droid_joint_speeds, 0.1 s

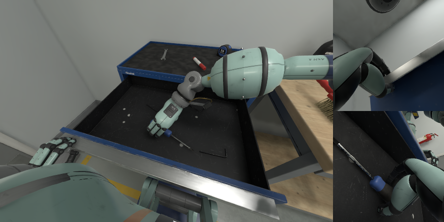R joints 105 11 -113 102 -36 45 73, 365 120 17, 14 37 -92, -94 35 0, 53, tips 15 13 125, 21 81 125, 4 81 125, -12 81 122. L joints -67 -7 32 136 3 61 31, 190 339 79, 100 0 3, 3 1 -100, 12, tips 15 -36 123, 19 -62 125, 3 -63 124, -12 -63 121. Torso joints 289. Camera 123 23 397, 65 20 -73, 29 -96 0

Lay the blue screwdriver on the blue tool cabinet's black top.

[0.00, 0.00, 0.00, 0.00, 0.00, 0.00, 0.00, 0.62, 0.000, 0.044, 0.000, 0.000, -0.031, 0.000, 0.000, -0.037, 0.000, 0.000, -0.037, 0.000, 0.00, 0.00, 0.00, 0.00, 0.00, 0.00, 0.00, 1.00, 0.000, 0.000, 0.000, 0.000, 0.000, 0.000, 0.000, 0.000, 0.000, 0.000, 0.000, 0.000, 0.000]
